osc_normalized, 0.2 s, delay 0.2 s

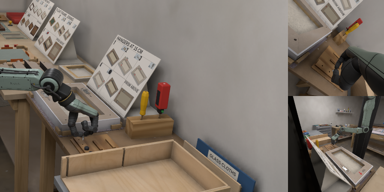R 378 -307 41, -5 -20 -98, 95 -31 2, 0, tips 22 44 129, 25 66 131, 8 52 84, -14 49 75. Camera -582 -1372 783, 72 60 -36, 67 -73 12

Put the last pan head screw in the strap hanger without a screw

[0.056, 0.114, 0.057, 0.007, -0.003, 0.000, 1.00, 0.000, 0.000, 0.000, 0.000, 0.000, 0.000, 0.000, 0.000, 0.000, 0.000, 0.000, 0.000]
